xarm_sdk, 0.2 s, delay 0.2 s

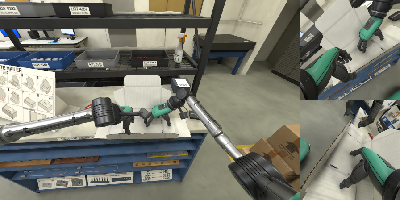R 503 -114 214, 3 3 -100, 16 99 3, 96, tips 15 -15 122, 24 104 125, 6 108 124, -10 40 66, -22 39 60. L 438 25 302, 0 -8 -100, -98 19 -2, 46, tips 15 -17 124, 21 -77 125, 4 -77 125, -13 -78 122, -28 -98 106. Base. Head -8 36. Camera 107 -12 709, 77 -11 -63, -14 -99 1
right.set_servo_cartesian([502.6, -113.6, 213.8, 178.1, 1.3, 170.7])
right.set_gripper_position(850)
right.move_thumb(15.2, -14.9, 121.8)
right.move_index(23.6, 103.9, 124.9)
right.move_middle(6.5, 107.7, 124.3)
right.move_ring(-9.9, 40.1, 66.2)
right.move_little(-21.7, 38.9, 60.0)
left.set_servo_cartesian([437.5, 25.5, 302.2, -178.9, -4.5, -101.1])
left.set_gripper_position(403)
left.move_thumb(15.2, -16.7, 124.0)
left.move_index(20.7, -77.2, 125.5)
left.move_middle(4.4, -77.2, 125.3)
left.move_ring(-12.5, -77.5, 121.7)
left.move_little(-28.1, -98.2, 105.6)
base.move(0.0, 0.0, 0.0)
head.move(-8.1, 36.0)

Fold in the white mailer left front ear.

right.set_servo_cartesian([500.9, -117.4, 196.3, 179.9, 0.3, 170.7])
right.set_gripper_position(797)
right.move_thumb(13.2, -7.9, 122.8)
right.move_index(23.7, 107.1, 123.9)
right.move_middle(6.4, 80.7, 127.4)
right.move_ring(-9.9, 40.1, 66.1)
right.move_little(-21.2, 38.7, 60.3)
left.set_servo_cartesian([445.4, 98.8, 305.3, -179.5, -19.2, -96.1])
left.set_gripper_position(407)
left.move_thumb(15.1, -16.8, 124.0)
left.move_index(20.7, -77.4, 125.5)
left.move_middle(3.9, -76.7, 125.0)
left.move_ring(-12.7, -76.7, 122.0)
left.move_little(-27.4, -92.5, 107.6)
